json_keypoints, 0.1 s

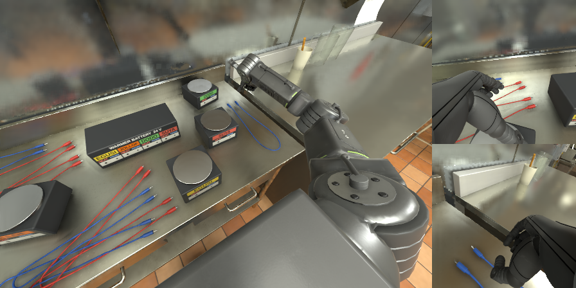R 635 -490 133, 38 13 -92, 21 -98 -5, 10, tips 15 23 90, 15 56 92, 6 36 62, -8 34 56, -18 33 50. L 561 360 211, 20 -50 -84, -94 -34 -3, 81, tips 13 10 103, 18 -89 104, 3 -90 105, -11 -90 102, -24 -88 86. Base. Head -30 51. Camera 119 -39 554, 54 -32 -78, -51 -86 0
{"right": {"points": [589.9, -505.6, 242.7, 632.0, -475.6, 133.4, 638.4, -504.7, 131.9], "thumb": [14.7, 23.4, 90.2], "index": [14.6, 55.5, 91.6], "middle": [5.6, 36.2, 61.9], "ring": [-8.4, 33.6, 55.7], "little": [-17.8, 32.5, 50.0]}, "left": {"points": [536.6, 420.6, 311.9, 513.7, 343.3, 209.8, 608.4, 377.1, 212.5], "thumb": [12.7, 10.3, 103.3], "index": [17.7, -89.0, 104.3], "middle": [3.4, -89.5, 105.2], "ring": [-10.5, -90.1, 102.1], "little": [-23.7, -87.9, 85.7]}, "base": [0.0, 0.0, 0.000], "head": [-0.530, 0.894]}

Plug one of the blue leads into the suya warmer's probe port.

{"right": {"points": [615.3, -474.4, 185.9, 668.3, -452.8, 79.4, 669.0, -482.9, 77.9], "thumb": [14.7, 23.8, 90.8], "index": [15.0, 55.6, 91.6], "middle": [5.6, 36.2, 62.0], "ring": [-8.4, 34.0, 55.5], "little": [-18.1, 33.0, 49.5]}, "left": {"points": [536.7, 421.1, 311.7, 513.8, 343.8, 209.6, 608.5, 377.5, 212.3]}, "base": [0.1, 0.0, 0.000]}
